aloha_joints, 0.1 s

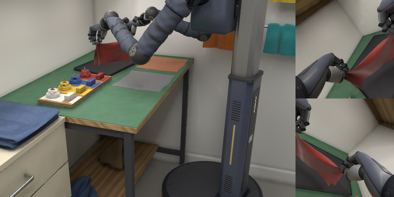R joints 30 15 -39 101 -10 -77 47, 617 -106 165, 31 -5 -95, 94 -11 31, 0, tips 17 49 121, 23 59 126, 3 52 123, -12 52 122, -28 54 109. L joints 32 13 -26 91 16 -60 6, 666 100 170, 31 -5 -95, -88 35 -31, 0, tips 16 -49 121, 23 -57 126, 3 -54 124, -12 -50 122, -27 -52 109. Torso joints 777. Base. Camera -579 1457 596, 52 -76 -38, -83 -56 0
[0.562, 0.220, -0.449, 1.583, 0.287, -1.044, 0.106, 0.00, 0.016, -0.049, 0.121, 0.023, -0.057, 0.126, 0.003, -0.054, 0.124, -0.012, -0.050, 0.122, -0.027, -0.052, 0.109, 0.529, 0.261, -0.686, 1.767, -0.168, -1.350, 0.827, 0.00, 0.017, 0.049, 0.121, 0.023, 0.059, 0.126, 0.003, 0.052, 0.123, -0.012, 0.052, 0.122, -0.028, 0.054, 0.109, 0.777, 0.000, 0.000, 0.000]

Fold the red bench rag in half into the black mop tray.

[0.617, 0.217, -0.516, 1.503, 0.206, -0.982, 0.237, 0.00, 0.021, -0.080, 0.101, 0.019, -0.032, 0.114, 0.004, -0.045, 0.119, -0.012, -0.050, 0.122, -0.027, -0.052, 0.109, 0.583, 0.277, -0.676, 1.657, -0.109, -1.207, 0.786, 0.00, 0.021, 0.079, 0.101, 0.020, 0.035, 0.115, 0.004, 0.046, 0.120, -0.012, 0.052, 0.122, -0.028, 0.054, 0.109, 0.777, 0.000, 0.000, 0.000]
